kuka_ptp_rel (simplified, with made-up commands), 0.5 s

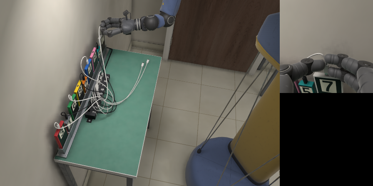R joints 0 80 -67 103 68 -28 170, 590 -746 995, 92 -35 -14, -38 -91 -19, 1, tips 0 -14 159, 15 5 160, -15 14 160. Torso joints 928. Base. Camera 896 324 1889, -28 -54 -79, -91 41 4

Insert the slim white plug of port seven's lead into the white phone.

PTP_REL {A1 0.07, A2 -0.22, A3 0.06, A4 -0.60, A5 -0.40, A6 0.10, A7 0.01}
GRIP(0.4)
